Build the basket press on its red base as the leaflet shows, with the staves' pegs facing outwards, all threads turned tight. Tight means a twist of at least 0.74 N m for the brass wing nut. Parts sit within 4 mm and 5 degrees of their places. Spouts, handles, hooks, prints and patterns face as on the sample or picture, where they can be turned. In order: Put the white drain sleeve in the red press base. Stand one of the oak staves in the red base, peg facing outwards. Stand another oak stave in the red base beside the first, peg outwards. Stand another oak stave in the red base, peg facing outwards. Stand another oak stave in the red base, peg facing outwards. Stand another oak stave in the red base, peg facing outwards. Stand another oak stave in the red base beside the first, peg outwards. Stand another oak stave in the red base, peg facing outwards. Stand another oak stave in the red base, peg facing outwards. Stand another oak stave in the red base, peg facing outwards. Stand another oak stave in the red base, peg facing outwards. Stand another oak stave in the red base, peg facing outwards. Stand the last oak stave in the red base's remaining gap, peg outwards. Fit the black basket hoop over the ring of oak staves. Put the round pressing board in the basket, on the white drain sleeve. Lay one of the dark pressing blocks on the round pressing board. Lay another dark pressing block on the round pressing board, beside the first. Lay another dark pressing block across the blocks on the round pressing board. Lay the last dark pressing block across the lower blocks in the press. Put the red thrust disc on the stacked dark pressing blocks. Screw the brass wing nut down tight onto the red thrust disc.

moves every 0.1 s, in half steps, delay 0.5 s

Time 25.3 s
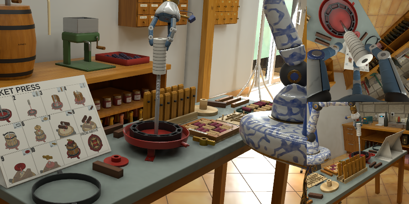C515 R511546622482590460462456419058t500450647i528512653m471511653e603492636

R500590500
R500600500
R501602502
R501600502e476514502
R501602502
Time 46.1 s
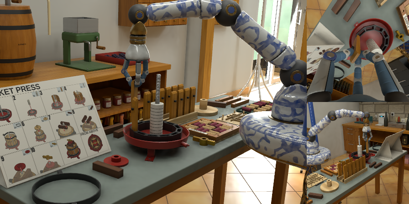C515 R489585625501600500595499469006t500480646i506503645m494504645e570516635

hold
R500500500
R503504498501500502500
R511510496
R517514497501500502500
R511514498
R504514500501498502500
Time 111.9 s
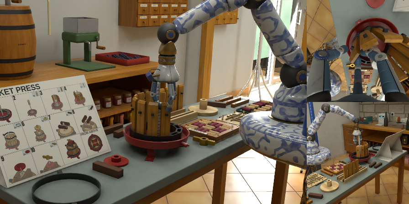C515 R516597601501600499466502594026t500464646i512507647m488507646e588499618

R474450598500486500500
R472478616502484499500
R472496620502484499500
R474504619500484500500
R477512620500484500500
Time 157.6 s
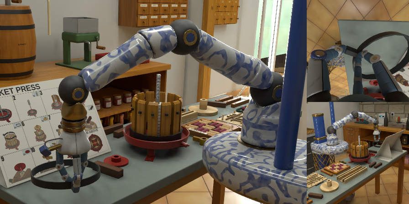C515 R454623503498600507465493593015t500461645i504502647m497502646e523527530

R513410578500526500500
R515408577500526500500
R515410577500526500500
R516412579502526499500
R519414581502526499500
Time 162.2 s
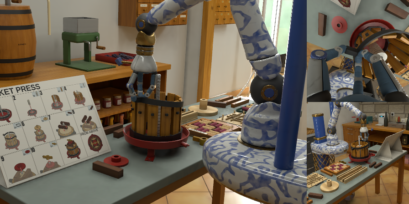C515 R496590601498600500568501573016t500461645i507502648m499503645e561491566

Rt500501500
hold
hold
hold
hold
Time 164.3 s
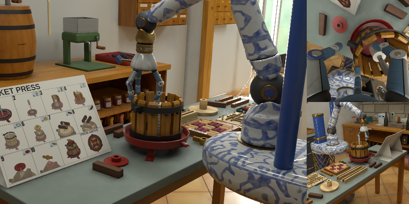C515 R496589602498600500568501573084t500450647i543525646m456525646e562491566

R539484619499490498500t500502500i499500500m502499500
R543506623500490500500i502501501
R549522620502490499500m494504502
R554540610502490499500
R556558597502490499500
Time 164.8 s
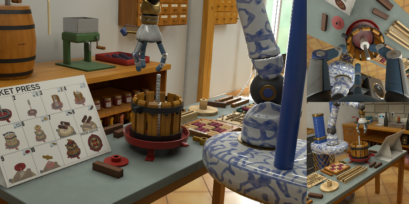C515 R499565612498600500566501575063t500460646i534519646m465520646e567489567

R560574583502490499500
R561586573502490499500
R560594564502490499500
R562598559502492499500
R560598555502492499500
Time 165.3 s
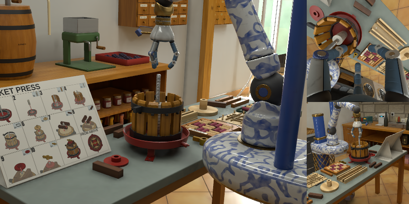C515 R511568643499600499559502581059t500462646i533519647m468519647e561494580

R560598555502490499500
R557592555500490500500
R552586551500492500500
R541566539502494499500
R528542525502496499500
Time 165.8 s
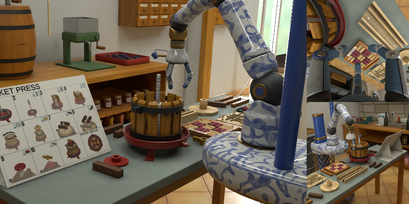C515 R530595664500600499550501586059t500462646i533519647m467519647e559500593

R513520511
hold
hold
hold
hold
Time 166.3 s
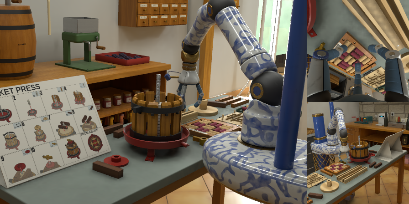C515 R544617677501600498544501590059t500462646i533519647m467519647e559511609

B502494500
B505484500
B508472500
B510462499
R501500502 B513454499
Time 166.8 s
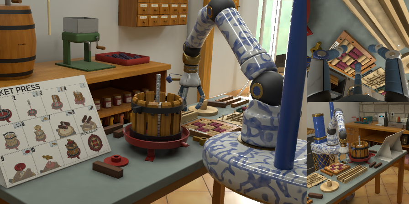C515 R545618678501600499543501590059t500462646i533519647m467519647e560513611

B515447499
B517441499
B518439499
B518438500
B517440500
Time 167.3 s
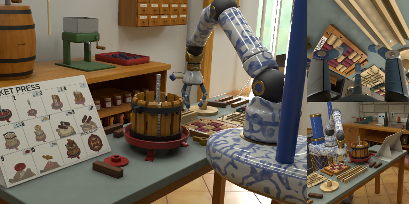C515 R550618691501600499544501590059t500462646i533519647m467519647e564513621

B516443499
B514449499
B512456499
B510465500
B507476500
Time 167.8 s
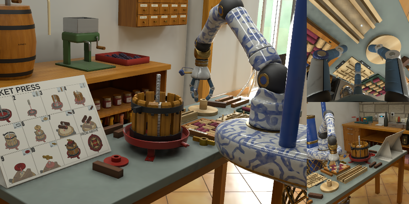C515 R561618720501600499544501590059t500462646i533519647m467519647e576513653

B504487500
hold
hold
hold
hold
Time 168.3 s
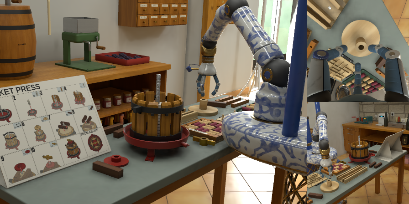C515 R571618747501600499544501590059t500462646i533519647m467519647e586513678

hold
hold
R495512499t500502500i497499500m503498500
R487522498500498500500t500504500i495498500m505497500
R487528498t500504500
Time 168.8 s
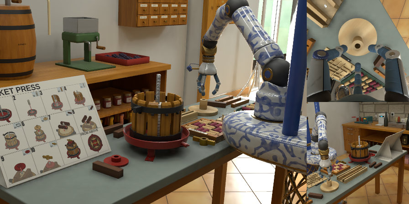C515 R572618749501600499544501590059t500462646i533519647m467519647e587513681

R493528500t500504500i495497500m505497500
R497530499t500504500i496497500m505497500
R500528500t500504500i496497500m505497500
R502528499t500504501i495497500m505497500
R502524499t500504501i495497500m505497500
R500514500t500505500i495497500m505497500
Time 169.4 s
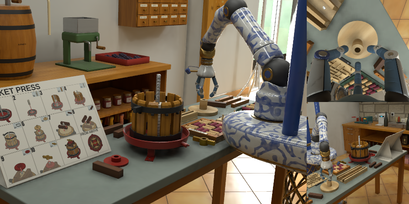C515 R570622748501600499543501590051t500466646i529517647m471517647e585515682

Rt500506500i495497500m501499500
Rt500506500i499500500
Rt500506498i492495497m510494496
Rt500517491i477487487m525485486
Rt500524486i470482479m533481478
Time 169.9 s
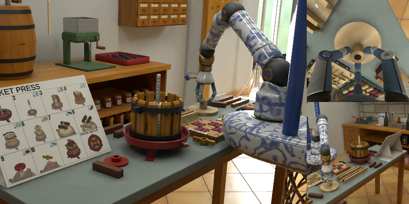C515 R570630748501600499543501590037t500472647i523513647m478513647e584518685

Rt500523488m531482480
Ri471483481m530483480
hold
hold
R500496500
hold
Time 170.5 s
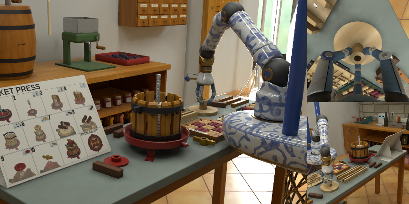C515 R570631748501600499543501590030t500476646i519511646m480512647e584519685

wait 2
R500478500
R501456497
R499436494
R492422486t500524487i470482479m531481478
R477414465t500527485i467480475m534479475
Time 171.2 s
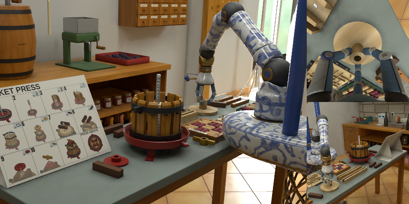C515 R570630748501600499543501590029t500477646i519511646m481512646e584519685

R461410442t500530482i464479471m537478470
R452410426t500531481i462478469m539477468
R449412421i463478469
R448414419
R445414419
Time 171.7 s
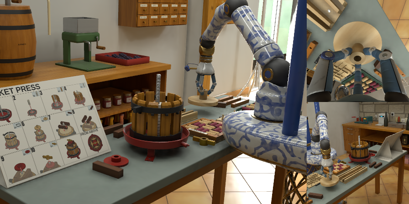C515 R569618747501600499543501590029t500477646i519511646m481512646e586512680

R447414418
R445414419
R446414420
R446414420
R447416418
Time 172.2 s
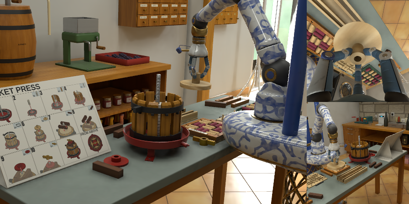C515 R556594728500600500543500590028t500477646i518512646m481512646e588498661

R447420413
R449430405
R451442397
R453458388
R457470384t500530482i464476470m538476468
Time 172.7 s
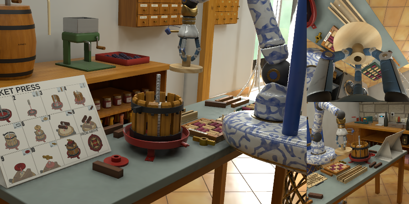C515 R540568704501600499543500590028t500477646i518512646m481512646e593491646

R461484382
R463494378
R465498377
R466498376
R467500378
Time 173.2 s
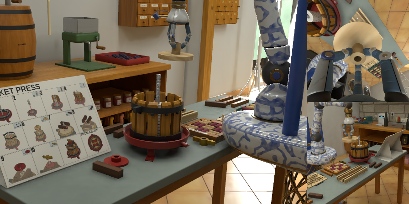C515 R527553676501600500543500590028t500477646i518512646m481512646e597488637

R467500380
R468502391
R473508407
R483514440
R493518472
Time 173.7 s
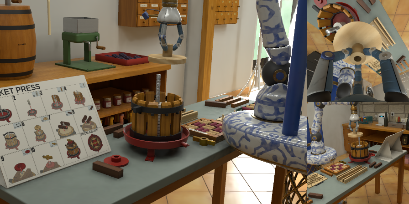C515 R518552646502600500543499590028t500477646i518512646m481512646e597487630

R498512492
hold
hold
hold
hold
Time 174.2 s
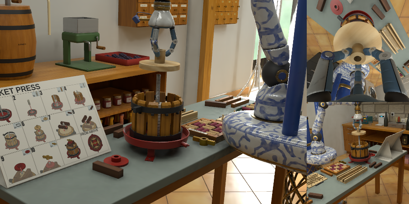C515 R510554619502600500543499590028t500477646i518512646m481512646e591489625

R501510502
R500520504502500499500
R500520504
R499516503
R500516500
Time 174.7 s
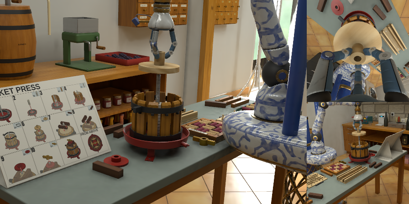C515 R510556619501600499543500590028t500477646i518512646m481512646e590489625

R500520500
R500534500
R501548502
R500560500
R500566500
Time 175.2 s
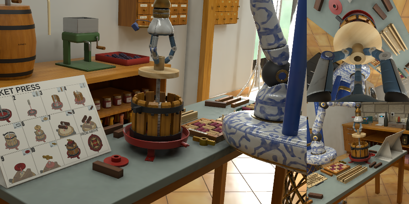C515 R510560619502600500543499590028t500477646i518512646m481512646e590489625

R500556500
R501542502
R503534501
R502532499
R500526500
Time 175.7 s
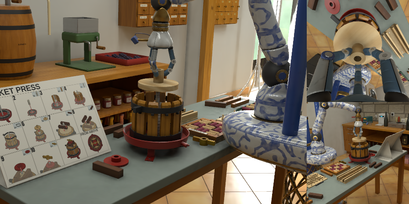C515 R510572619502600500543499590028t500477646i518512646m481512646e588490625

R500518500
R500508500
R500502500
hold
hold
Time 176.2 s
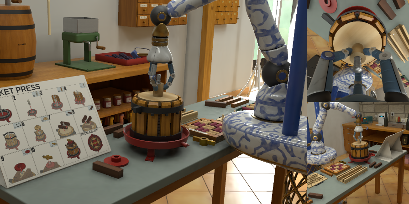C515 R510585619502600500543499590028t500477646i518512646m481512646e585492625

R500502500t500516493i480486488m521486488
Rt500501500i499500500m501500500
Rt500499500i501500500m499500500
Rt500499500i501501500m499501500
Rt500499500i501501500m499500500
R500496500t500498500i502501500m498501500
R500480500t500491500i509505500m491504500
R501458502t500485500i513506500m487506500
R501426502t500490500i511505500m490505500
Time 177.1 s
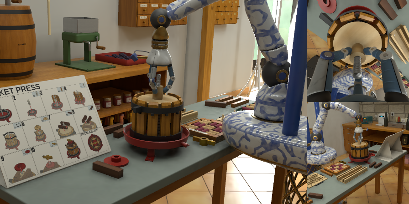C515 R510587619502600500543499590033t500475646i520513646m479513647e584492625

R501404502i506503500
R504402507
R508418518
R522458545499498498500
R535500572
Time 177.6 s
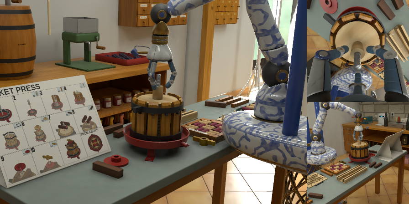C515 R510581619502600500543499590055t500463646i530518647m470518647e585491625

R546528594500498500500
R551538602502496499500
R552540604502496499500
R550540605500496500500
R551542607
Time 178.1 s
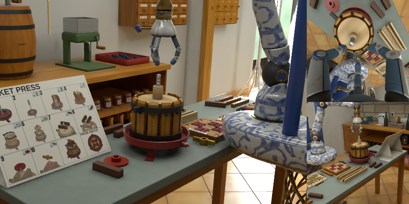C515 R513562627502600500542500591061t500461646i534519647m467520647e592489626

R553542606502498499500
R552542604502496499500
R551540602
R550540605503498501500
R553542606502496499500
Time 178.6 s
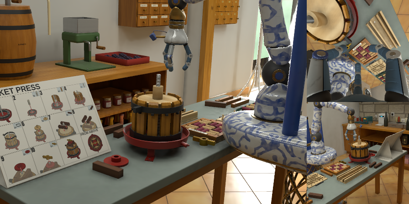C515 R527573654501600499539500592061t500461646i534519647m467520647e600486631

R552542604502496499500
R550540605
R550540605501496502500
R551542607
R551542607502496499500
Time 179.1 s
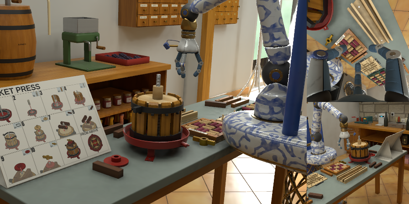C515 R542584683501600499537500593061t500461646i534519647m467520647e600487637

R552540604
R550540605503498501500
R550540605501496502500
R550542605
R550542605503498501500
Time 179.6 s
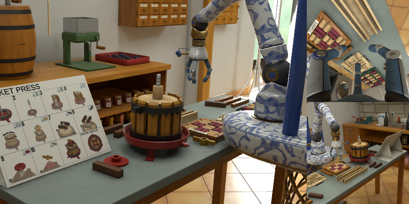C515 R556596712501600498534501594061t500461646i534519647m467520647e592492650

R550542605503496501500
R550542605
R549542606503496501500
R547540604
R546538598503498501500
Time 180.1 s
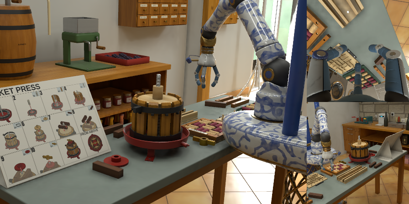C515 R570607741501600498531502595061t500461646i534519647m467520647e588503671

R539536586503498501500
R526534559
R512528532
R503514512
hold
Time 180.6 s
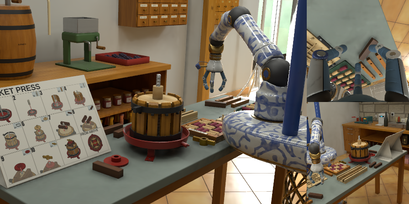C515 R584619769501600498528501596061t500461646i534519647m467520647e593523693

R498500501500498500500
hold
R498500501500500500500
R499502498
R500518496500502500500
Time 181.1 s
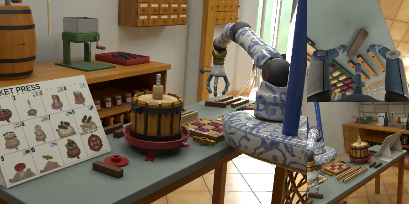C515 R590626780500600499527501596061t500461646i534520647m467520647e597539703

R500534496
R498540497
R499538498
R502536499
R502530499
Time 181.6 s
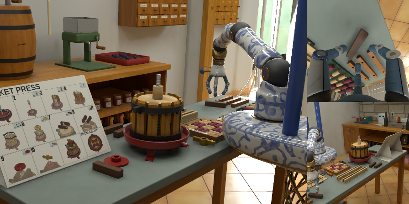C515 R590627780500600499526501596061t500461646i534520647m467520647e597540703

R500516500
hold
R500500500
hold
R500500500500502500500t500510500i497498500m502498500
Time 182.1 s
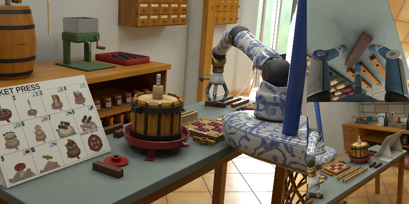C515 R590637779500600499527501596061t500461646i534520647m467520647e597544705

Rt500517501
Rt500517501
Rt500513500
hold
Rt500510498m501500500
Rt500512496i500499500m502499499
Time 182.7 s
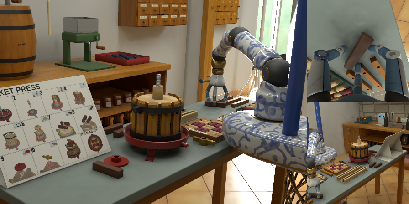C515 R590638780500600499528501596056t500467647i532519647m467519647e597545705

Rt500513495i501497500m502497499
Rt500512494i500495500m502494498
Rt500511494i500492499m502490498
Rt500509493i499489498m502487497
hold
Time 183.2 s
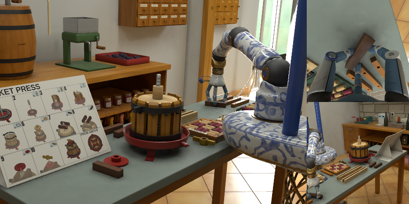C515 R590638779500600499528501596045t500481648i531520647m469520647e597545705

hold
R500478500
R499456498
R499440494500498500500
R496430486500496500500
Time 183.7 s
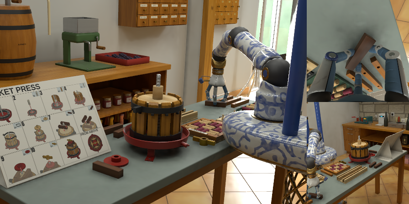C515 R590638780500600499528501596044t500482646i531519646m469519646e597545705

R489422458500492500500
R479420429500486500500
R472422410500482500500
R472424401499480498500
R470426397497478499500
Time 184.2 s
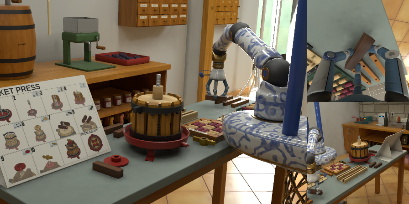C515 R589629779500600499527501596044t500481646i531518646m469518646e597540703

R470426397497478499500
R471426399497480499500
R471426399497480499500
R470426397497480499500
R470426397497478499500
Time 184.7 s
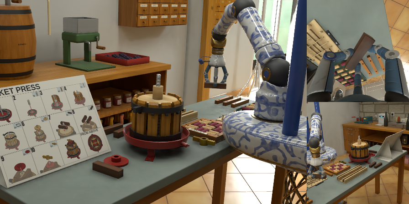C515 R583608757500600501512499599044t500481646i531518646m469518646e595514686

R471426399497478499500
R469426400497480499500
R468426398498480501500
R468430398497478499500
R464436396497478499500
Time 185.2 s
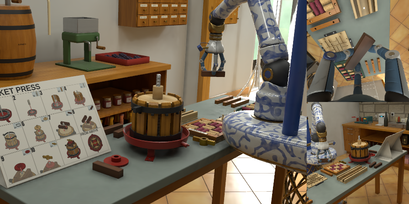C515 R575587730500600500493500600044t500481646i531518646m469518646e599494661

R458446393497478499500
R450458388497478499500
R445468386497478499500
R441482388498480501500
R437492389498480501500
